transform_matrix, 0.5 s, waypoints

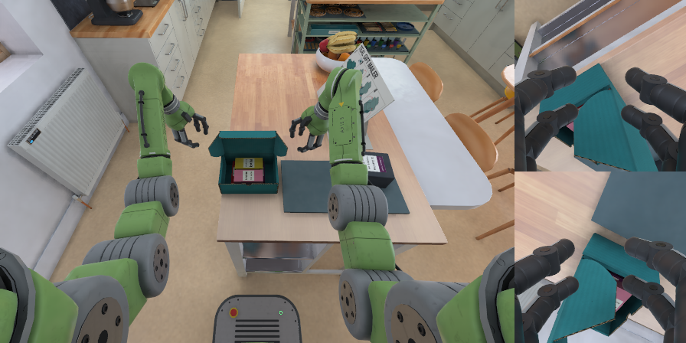R 632 -155 175, 15 25 -96, -89 -39 -24, 40, tips 18 -28 147, 18 28 147, -18 28 147, -18 -28 147. L 652 217 176, 13 -27 -96, 84 -48 25, 39, tips 18 28 146, 18 -27 146, -18 -27 147, -18 27 147. Base. Head 0 55. Camera 107 0 736, 57 0 -82, 0 -100 0
right matrix: 0.438 -0.887 0.148 0.632 -0.884 -0.395 0.252 -0.155 -0.165 -0.241 -0.956 0.175; gripper: 0.040; thumb: 0.018 -0.028 0.147; index: 0.018 0.028 0.147; middle: -0.018 0.028 0.147; ring: -0.018 -0.028 0.147
left matrix: 0.524 0.842 0.128 0.652 0.836 -0.480 -0.266 0.217 -0.162 0.246 -0.956 0.176; gripper: 0.039; thumb: 0.018 0.028 0.146; index: 0.018 -0.027 0.146; middle: -0.018 -0.027 0.147; ring: -0.018 0.027 0.147
base: 0.000 0.000 0.000
head: -0.001 0.959

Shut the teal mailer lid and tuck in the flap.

right matrix: 0.483 -0.865 0.139 0.649 -0.860 -0.439 0.259 -0.099 -0.163 -0.245 -0.956 0.173; gripper: 0.017; thumb: 0.018 -0.020 0.145; index: 0.018 0.017 0.144; middle: -0.018 0.017 0.144; ring: -0.018 -0.017 0.145
left matrix: 0.471 0.870 0.144 0.646 0.867 -0.427 -0.257 0.165 -0.162 0.246 -0.956 0.172; gripper: 0.020; thumb: 0.018 0.021 0.145; index: 0.018 -0.018 0.144; middle: -0.018 -0.018 0.145; ring: -0.018 0.017 0.145
head: 0.002 0.958
